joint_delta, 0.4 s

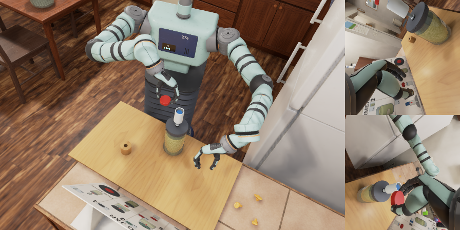R joints 89 31 -43 89 115 -96 10, 479 47 1230, 25 -1 -97, 3 100 -1, 36, tips 13 14 104, 18 62 105, 3 63 105. L joints 80 53 -58 54 136 -80 -59, 649 249 1117, 37 2 -93, -6 100 0, 33, tips 13 -16 105, 18 -62 105, 3 -62 105. Torso joints 318. Base. Camera 1126 164 1930, -63 -8 -77, -24 97 10

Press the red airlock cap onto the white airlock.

R544406484390466523461485t501507499i500496499m500497500 L501496501495503495497501t500500499i500499500m500500500 B500500500
